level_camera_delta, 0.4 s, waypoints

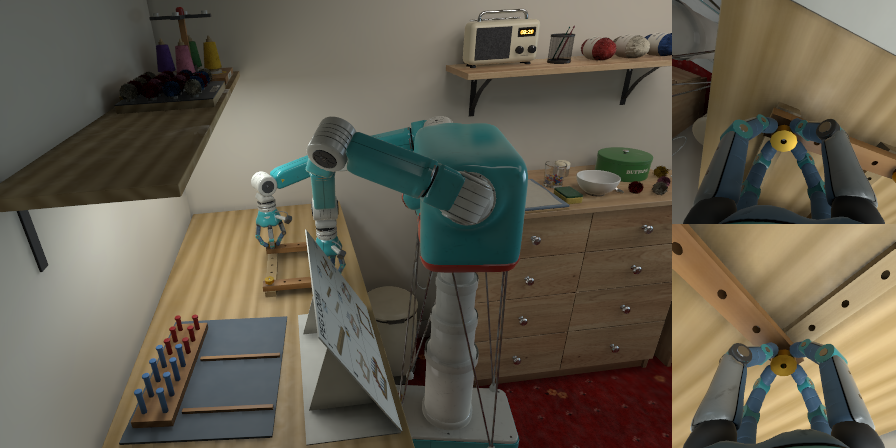R -253 740 1388, 1 100 -1, -98 1 -19, 24, tips 0 -18 124, 18 0 123, 0 19 123, -20 0 123. L -56 740 1182, 0 100 0, -29 0 -96, 24, tips 0 18 124, 19 0 123, 0 -19 124, -19 0 123. Base. Camera 792, -2 44 90, 100 5 0

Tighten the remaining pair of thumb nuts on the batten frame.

R500501500500533500482t500519489i475500485m500474485r525500486 L501500500500532500481t500476484i467500476m500533476r533500477
